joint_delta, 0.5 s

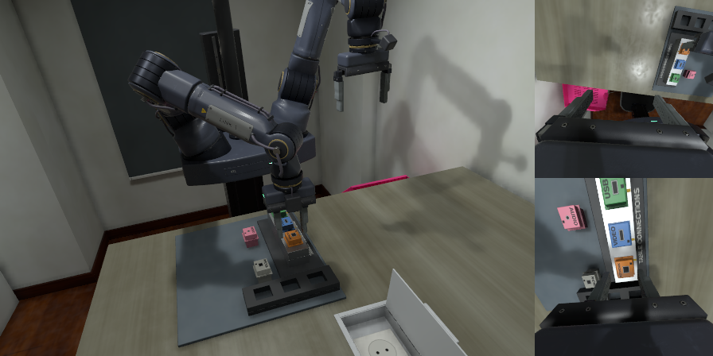R joints -3 64 30 77 -53 64 -122, 533 -12 102, 0 0 -100, 9 100 0, 48. L joints -15 11 -8 97 -19 76 12, 420 237 340, 0 0 -100, 0 -100 0, 110. Torso joints 521. Base. Camera 1164 -209 586, -86 21 -46, 29 95 -11

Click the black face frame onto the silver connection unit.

R482506447396566530732534
